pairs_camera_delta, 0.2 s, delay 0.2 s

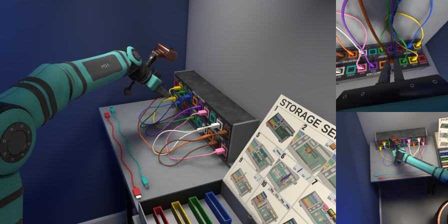R -11 -72 1117, 58 44 68, -54 -42 73, 11. Camera 641, 2 -88 -48

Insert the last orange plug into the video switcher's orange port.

position x=+53 y=+19 z=+0 rotation rx=-0.4 ry=+9.7 rz=+5.3 grip=-10
